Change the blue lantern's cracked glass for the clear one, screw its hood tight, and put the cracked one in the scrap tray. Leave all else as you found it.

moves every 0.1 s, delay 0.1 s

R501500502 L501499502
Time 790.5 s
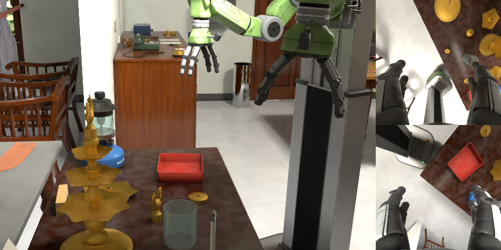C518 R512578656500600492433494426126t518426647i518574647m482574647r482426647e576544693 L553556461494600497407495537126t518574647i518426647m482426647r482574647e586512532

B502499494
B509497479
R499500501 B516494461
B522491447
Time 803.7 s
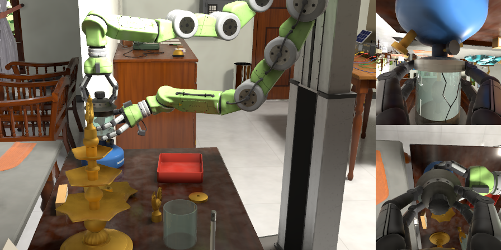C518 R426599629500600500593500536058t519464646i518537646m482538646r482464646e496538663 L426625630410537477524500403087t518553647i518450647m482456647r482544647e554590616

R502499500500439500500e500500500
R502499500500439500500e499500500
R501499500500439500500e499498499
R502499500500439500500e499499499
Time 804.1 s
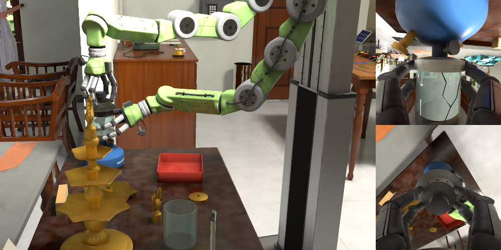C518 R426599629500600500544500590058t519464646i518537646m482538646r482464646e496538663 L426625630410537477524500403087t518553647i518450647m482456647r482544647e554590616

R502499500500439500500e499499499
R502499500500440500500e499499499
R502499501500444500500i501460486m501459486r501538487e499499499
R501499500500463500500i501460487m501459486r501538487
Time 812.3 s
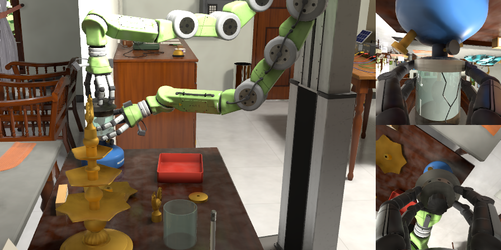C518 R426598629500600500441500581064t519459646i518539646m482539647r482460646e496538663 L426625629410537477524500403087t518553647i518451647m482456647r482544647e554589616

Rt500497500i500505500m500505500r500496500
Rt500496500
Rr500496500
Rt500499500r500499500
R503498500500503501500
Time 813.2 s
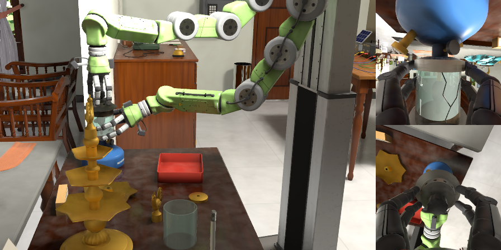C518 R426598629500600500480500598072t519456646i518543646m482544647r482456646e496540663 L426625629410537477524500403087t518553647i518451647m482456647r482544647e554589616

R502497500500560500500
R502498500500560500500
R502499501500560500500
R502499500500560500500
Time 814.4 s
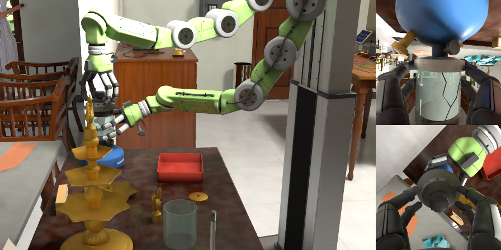C518 R426597629500600500570500429072t519456646i518543646m482544647r482456646e495547663 L426625629410537477524500403087t518553647i518451647m482456647r482544647e554589616

R502499501500560501500
R502499501500560500500
R502499501500560500500
R502499500500560500500
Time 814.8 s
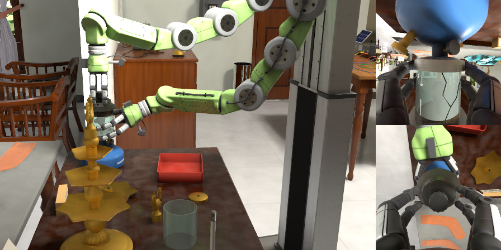C518 R426597629500600500493500400072t519456646i518543646m482544647r482456646e495548663 L426625629410537477524500403087t518553647i518451647m482456647r482544647e554589616

R502500500500560500500
R502501500500560501500
R502502501500561501500
R503502501500556501500t500503500i500497500m500497500r500503500
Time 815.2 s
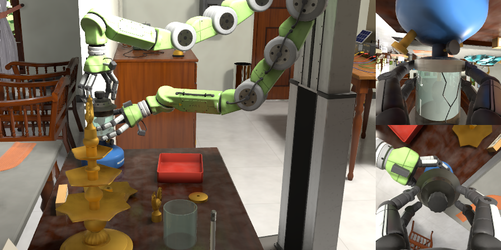C518 R426598629500600501420500440072t519456646i518543646m482544647r482456646e495549663 L426625629410537477524500403087t518553647i518451647m482456647r482544647e554589616

R502501501499536500500t500509500i500491500m500492500r500509500
R502500500499515500500t500512500i500488500m500488500r500512500
Rt500502500i500497500m500496500r500504500
Rt500513498i500483497m500483497r500518497
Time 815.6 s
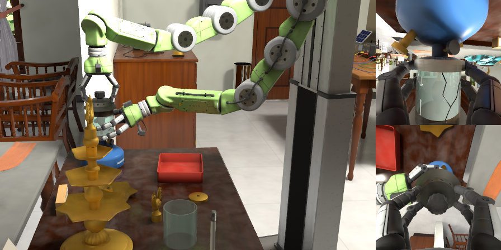C518 R426598629500600500402500480062t519460647i518538647m482538647r482461647e495550663 L426625629410537477524500403087t518553647i518451647m482456647r482544647e554589616

Rt500524495i500467491m500467491r500533491
R502499500500495500500t499531492i500459486m500459486r500542486
R502498500500476500500m500461486
R502498500500454500500r500540486
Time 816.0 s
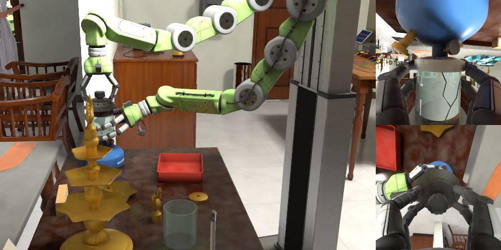C518 R426598629500600500406500467058t519462646i518536646m482536646r482463646e495549663 L426625629410537477524500403087t518553647i518451647m482456647r482544647e554589616

R502498501500442501500
R502497501500440501500
R502497501500440500500
R502497501500440500500
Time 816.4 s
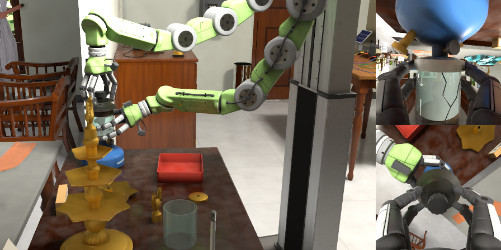C518 R426598629500600500451500413058t519462646i518536646m482536646r482463646e495549663 L426625629410537477524500403087t518553647i518451647m482456647r482544647e554589616

R502496501500440501500
R502496501500440501500
R502496501500440500500
R501496501500440500500
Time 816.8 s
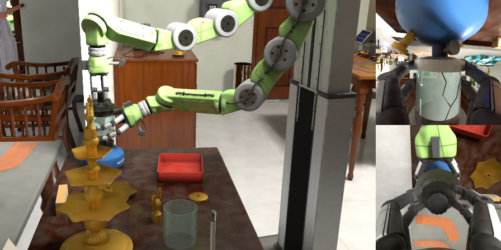C518 R426598629500600500534500406058t519462646i518536646m482536646r482463646e495548663 L426625630410537477524500403087t518553647i518451647m482456647r482544647e554589616

R501496501500440501500
R502496501500440501500
R502496501500440500500
R501496501500439500500e499494500
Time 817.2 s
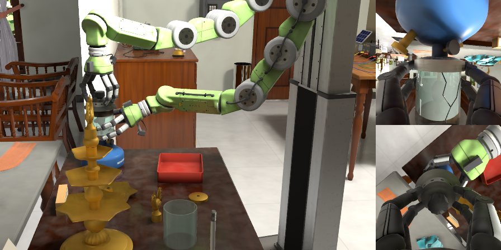C518 R426598629500600500593500464058t519463646i518536646m482536646r482463646e496547663 L426625630410537477525500403087t518553647i518451647m482456647r482544647e554589616

R501496501500440500500e499495500
R501496501500440500500
R501496501500440500500
R501496501499440500500
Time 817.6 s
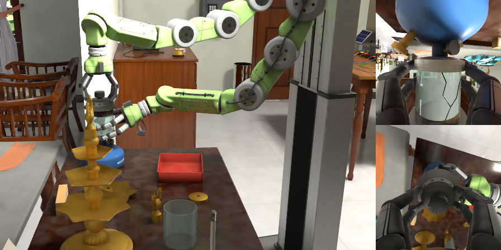C518 R426598629500600501589500546058t519463646i518536646m482536646r482463646e496545663 L426625630410537477525500403087t518553647i518450647m482456647r482544647e554589616

R501496501499440500500
R501496501500440500500
R501496500500440501500
R501496500500439500500
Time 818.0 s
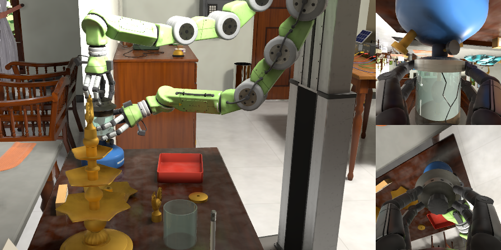C518 R426598629500600500523500597058t519462646i518536646m482536646r482463646e496543663 L426625630410537477525500403087t518553647i518451647m482456647r482544647e554589616

R501496500500440500500
R501496500500444500500
R501496500500464500500
R501496500500485500500
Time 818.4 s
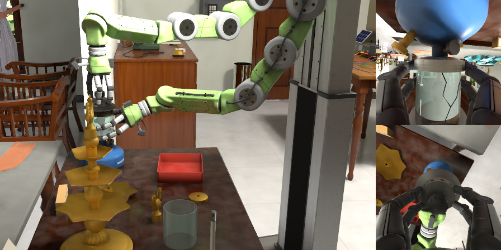C518 R426598629500600500443500582058t519462646i518536646m482536646r482463646e496539663 L426625630410537477525500403087t518553647i518451647m482456647r482544647e554589616

hold
R501496500500500501500
hold
hold
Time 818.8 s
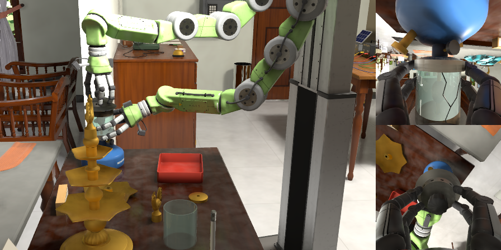C518 R426598629500600500441500580058t519462646i518536646m482536646r482463646e496539663 L426625630410537477525500403087t518553647i518451647m482456647r482544647e554589616

Rt500522495i500469492m500470492r500530492
Rt500508499i500489499m500489499r500511499
Rt500499500i500501500m500501500r500499500
Rt500499500i500501500m500501500r500499500
Rt500499500i500502500m500502500r500499500
Rt500498500i500502500m500502500r500499500
Rt500495500i500506500m500505500r500496500
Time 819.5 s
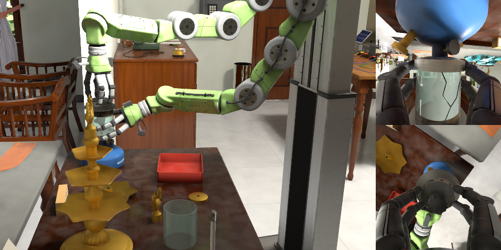C518 R426597629500600500441500581062t519460647i518538647m482538647r482460647e496539663 L426625630410537477525500403087t518553647i518451647m482456647r482544647e554589616

Rt500496500i500505500r500496500
Rt500498500
hold
R503499500500504500500
